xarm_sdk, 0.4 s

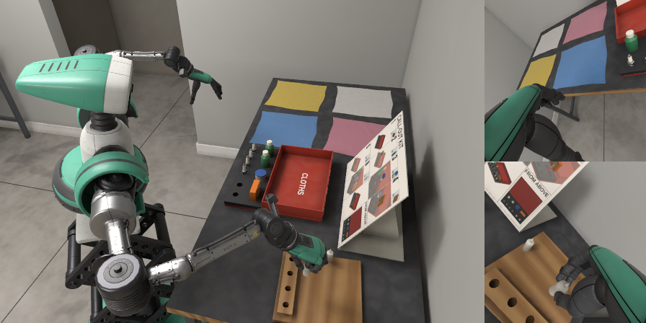R 484 -478 119, 0 0 -100, 96 -26 0, 12, tips 15 31 124, 24 59 125, 7 58 125, -10 42 56, -22 42 51. L 419 357 190, 0 0 -100, -100 1 0, 96, tips 15 12 123, 21 -106 124, 4 -106 125, -13 -107 122, -28 -104 102. Base. Camera 174 -1024 975, 21 75 -63, 95 -31 -5
right.set_servo_cartesian([483.6, -478.4, 119.2, -180.0, -0.2, 74.7])
right.set_gripper_position(110)
right.move_thumb(14.9, 31.1, 124.1)
right.move_index(23.8, 58.7, 125.4)
right.move_middle(6.5, 58.4, 124.9)
right.move_ring(-9.8, 42.1, 56.2)
right.move_little(-21.9, 41.7, 50.8)
left.set_servo_cartesian([419.4, 356.6, 190.2, 179.7, -0.2, -90.5])
left.set_gripper_position(850)
left.move_thumb(15.1, 12.0, 123.1)
left.move_index(21.1, -105.7, 124.2)
left.move_middle(4.0, -106.2, 125.3)
left.move_ring(-12.5, -106.9, 121.5)
left.move_little(-28.1, -104.4, 102.2)
base.move(0.0, 0.0, 0.0)

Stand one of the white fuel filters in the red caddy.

right.set_servo_cartesian([473.2, -382.9, 123.8, -179.9, 0.1, 78.8])
right.set_gripper_position(0)
right.move_thumb(15.9, 43.2, 121.1)
right.move_index(22.8, 51.7, 123.5)
right.move_middle(5.5, 53.4, 122.9)
right.move_ring(-9.9, 42.3, 56.1)
right.move_little(-21.1, 40.9, 51.4)
left.set_servo_cartesian([419.7, 356.7, 189.9, 179.7, -0.2, -90.5])
base.move(0.0, -0.2, 0.0)
